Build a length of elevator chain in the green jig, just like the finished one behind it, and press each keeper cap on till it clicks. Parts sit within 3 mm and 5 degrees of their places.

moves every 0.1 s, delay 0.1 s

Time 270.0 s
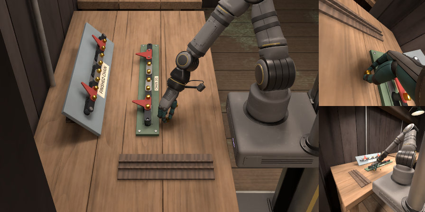C542 R508741505500600500429500429005t513526605i513551606m505537562e576637541

Rt501507498i501494498m500500498
Rt501508497i501493497m500500497
Rt501509498i502492498
Ri501492498m500500497
hold
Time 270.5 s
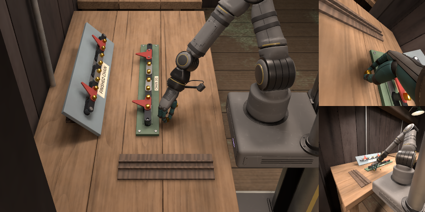C542 R508741505500600500429500429003t513528605i513550606m505537560e576637541

hold
Rm500500497
hold
hold
R499494501m500500498
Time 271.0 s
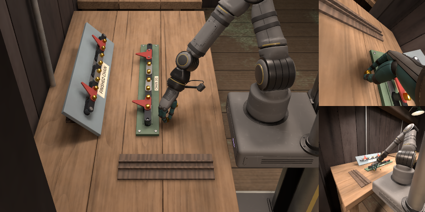C542 R508741505500600500429500429003t513528605i513550606m506537556e576637541

R498487505
R496479516500502500500
R493475530500503500500
R490473545500505500500
R488473556500505500500
